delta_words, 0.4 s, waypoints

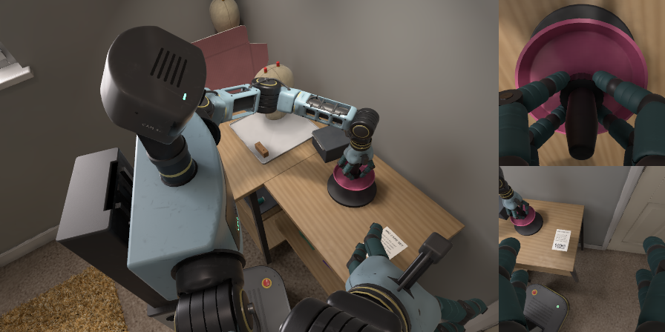R 149 405 132, 57 67 48, 64 1 -77, 112, tips 19 -66 131, 19 66 131, -19 66 131, -19 -66 131. L 238 838 626, 0 100 0, 98 0 20, 20, tips 19 17 130, 19 -19 130, -19 -18 130, -19 18 130. Base. Camera 934, -11 77 63, 99 14 0

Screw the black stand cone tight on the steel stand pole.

R right 0 L up 1 away 1 cw 12 close 15t499490497i502519492m502516494r502481492 B500500500
